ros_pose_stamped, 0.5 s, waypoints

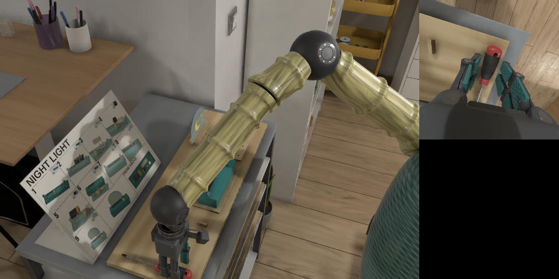R 577 379 70, 1 0 -100, -20 98 0, 42. Camera 174 845 1026, 41 -63 -66, -84 -54 0
pose: {position: {x: 0.5770, y: 0.3790, z: 0.0702}, orientation: {x: -0.098, y: 0.995, z: -0.001, w: 0.003}}
gripper: {position: 0.0423}

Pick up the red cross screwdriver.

pose: {position: {x: 0.5771, y: 0.3788, z: 0.0451}, orientation: {x: -0.102, y: 0.995, z: 0.002, w: 0.005}}
